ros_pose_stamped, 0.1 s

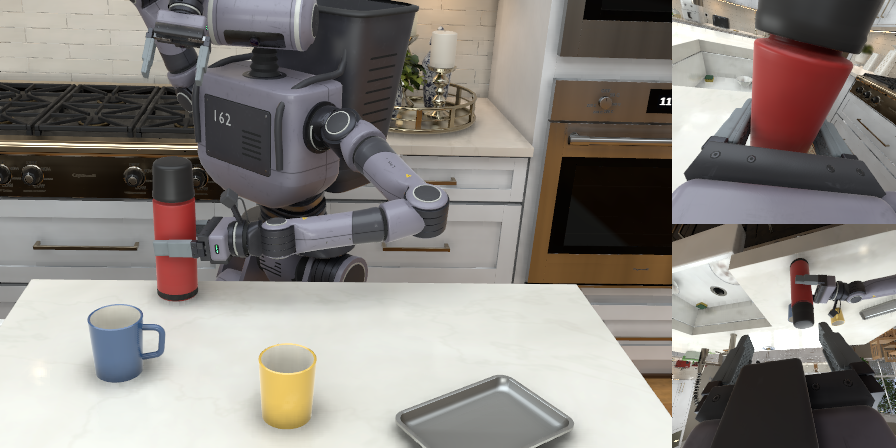R 363 61 378, 51 32 -79, -64 76 -11, 94. L 496 208 113, 54 -84 -10, -84 -54 1, 77. Camera 1319 1338 722, -70 -61 -38, -67 74 4
right_pose: {position: {x: 0.3626, y: 0.0614, z: 0.3776}, orientation: {x: -0.341, y: 0.884, z: 0.061, w: 0.314}}
right_gripper: {position: 0.0940}
left_pose: {position: {x: 0.4959, y: 0.2079, z: 0.1133}, orientation: {x: 0.655, y: -0.351, z: 0.586, w: 0.325}}
left_gripper: {position: 0.0768}

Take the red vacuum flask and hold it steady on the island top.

right_pose: {position: {x: 0.3647, y: 0.0620, z: 0.3766}, orientation: {x: -0.327, y: 0.888, z: 0.066, w: 0.316}}
left_pose: {position: {x: 0.4966, y: 0.2072, z: 0.1153}, orientation: {x: 0.656, y: -0.348, z: 0.585, w: 0.327}}
left_gripper: {position: 0.0669}
